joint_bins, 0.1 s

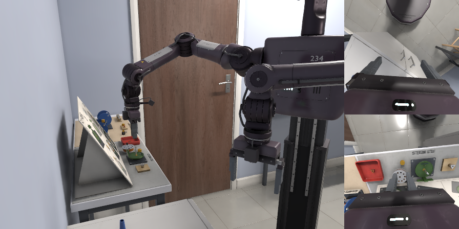R joints 26 107 -54 85 -64 18 113, 286 -653 86, 0 0 -100, 57 82 0, 24. L joints 94 6 -97 87 -84 4 172, 442 -45 115, 0 0 -100, 0 100 0, 110. Torso joints 761. Base. Camera 1081 155 486, -77 -57 -27, -59 81 -2

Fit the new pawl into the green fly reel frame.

129 123 136 135 121 120 137 56 128 128 128 128 128 128 128 255 128 128 128 128
